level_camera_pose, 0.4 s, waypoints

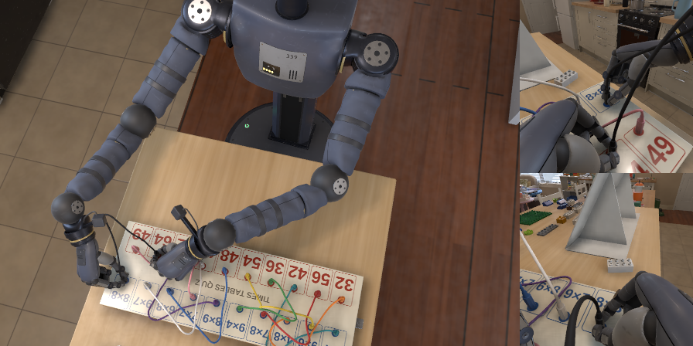R -358 1236 216, 57 81 -16, -24 -2 -97, 0, tips 17 37 124, 16 57 125, 7 45 63, -10 42 56, -22 41 51. L -271 1238 275, -49 80 34, 59 2 81, 0, tips 16 -37 124, 16 -57 125, 6 -44 65, -10 -41 58, -21 -40 52. Base. Camera 1291, -1 93 37, 100 1 0
R410809304557581484476498403000t500500500i500500500m500500500r500500500l500500500 L432809319451580534559502581000t500500500i500500500m500500500r500500500l500500500 B500500500

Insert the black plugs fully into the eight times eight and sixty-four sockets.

R411811304557581486476500403000t501531485i506470485r500501499 L432811319452581534559500581000t503470486i506529485m500500498r499499498l500499499
